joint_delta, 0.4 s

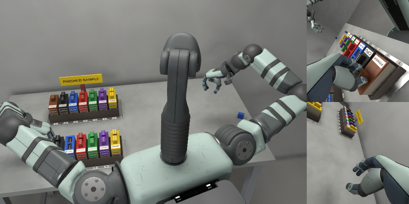R joints 154 81 45 106 67 -16 -90, 450 -383 1072, 0 1 -100, 87 49 1, 29, tips 12 19 104, 20 60 105, 5 60 105, -9 34 55. L joints 112 35 24 58 11 -76 -135, 542 312 955, 5 -3 -100, 29 96 -1, 9, tips 13 -28 104, 20 -49 105, 5 -49 105, -9 -36 47. Torso joints 755. Base. Camera -406 248 1873, 70 -30 -64, -40 -92 0

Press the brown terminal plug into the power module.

R496500496498497515512499t500500500i500500500m500500500r500500500 L480495504485496497502491t505465478i497517491m499518490r500500500 T499 B500500500
